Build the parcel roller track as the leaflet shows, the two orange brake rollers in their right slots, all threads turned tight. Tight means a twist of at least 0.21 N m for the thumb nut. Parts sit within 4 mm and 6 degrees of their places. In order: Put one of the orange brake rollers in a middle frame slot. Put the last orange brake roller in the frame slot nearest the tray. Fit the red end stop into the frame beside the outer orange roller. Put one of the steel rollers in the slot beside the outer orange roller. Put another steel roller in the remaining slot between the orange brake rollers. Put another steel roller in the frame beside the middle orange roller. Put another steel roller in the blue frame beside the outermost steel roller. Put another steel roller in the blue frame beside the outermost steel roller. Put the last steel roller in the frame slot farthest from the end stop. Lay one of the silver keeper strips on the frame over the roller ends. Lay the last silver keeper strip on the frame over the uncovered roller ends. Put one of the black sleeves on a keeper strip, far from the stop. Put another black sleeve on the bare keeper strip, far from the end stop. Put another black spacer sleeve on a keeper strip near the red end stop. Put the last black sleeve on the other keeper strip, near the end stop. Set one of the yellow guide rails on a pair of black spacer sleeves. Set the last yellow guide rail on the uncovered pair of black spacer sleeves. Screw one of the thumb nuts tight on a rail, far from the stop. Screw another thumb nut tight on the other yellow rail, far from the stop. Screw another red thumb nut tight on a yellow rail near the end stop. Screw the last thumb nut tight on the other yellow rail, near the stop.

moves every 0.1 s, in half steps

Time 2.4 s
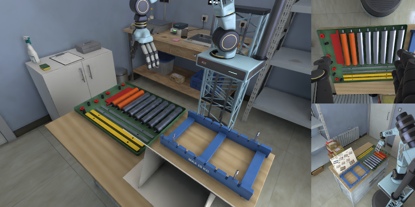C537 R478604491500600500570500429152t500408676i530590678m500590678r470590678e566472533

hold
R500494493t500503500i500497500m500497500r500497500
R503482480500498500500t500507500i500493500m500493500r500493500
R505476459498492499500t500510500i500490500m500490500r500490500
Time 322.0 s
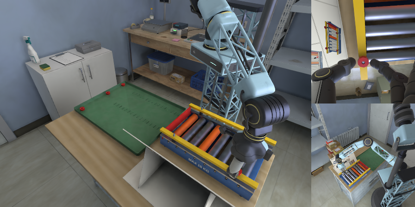C537 R572645344503600504568495574034t500470676i530624658m500527678r470624657e544521440

R504502501502410500500
R502504500500414500500t500502500i500501499m500499500e469534498
R500504500500446500500t500505500m500495500
R498502501500480500500t500505500
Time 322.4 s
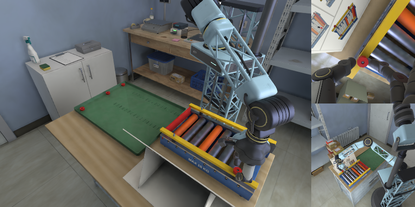C537 R573646344500600505516495599031t500471676i530623658m500526678r470624657e539527439

Rt500502500m500499500
Rt500506498i500501499m500492497r500498502
Rt500511496i500497503m500484494r500494505
Rt500515495i500493506m500478492r500493506
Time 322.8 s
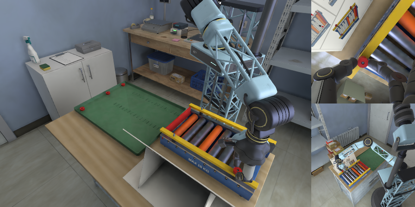C537 R573646344500600505515495599024t500475675i530622660m500522677r470623659e539527440

R500498500t500515495i500491507m500479492r500492506
Ri500491507r500492506e494506500
Ri500493505r500492506
Rt500512496i500493505m500481493r500492505
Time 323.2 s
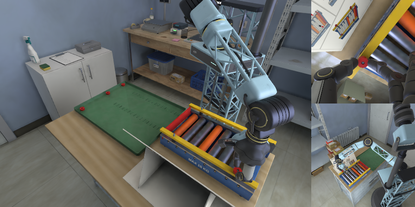C537 R573646344500600505515495599022t500476675i530612667m500521677r470613666e538528440

R500498500500504500500m500482494r500492505
R500500500500536500500i500496502m500483494r500492505e527474499
R500498502500572500500t500511496i500499500r500492505
R500498502498588500500i500499500m500484494r500492504
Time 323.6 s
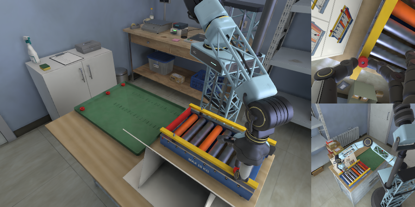C537 R573646344501600505541495591022t500476675i530606671m500521677r470603672e542524439

R498500500498590500500i500495503r500493504
R500498500500590500500t500510497i500493504m500485495r500494503
R500498500500590502500
R500498502500592502500m500484495
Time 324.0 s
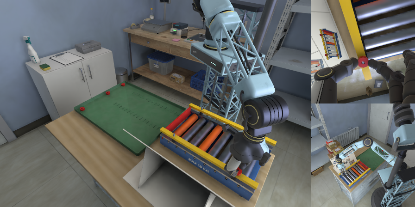C537 R573646344504600503589495545022t500476675i530601674m500522677r470596676e547519440

R500498500498592500500i500498501
R498500500498590500500
R498498501500590500500t500509497i500498501m500486495
R498500500500590502500t500508497m500487495
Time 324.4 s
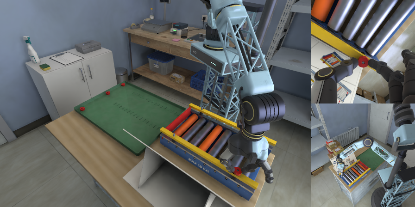C537 R573646344505600499599495485022t500476675i530599675m500522678r470595676e554513440

R498500500500590502500t500507498m500487496
R498498500498590501500m500488496
R498498500498590500500i500499500
R498498500500590500500
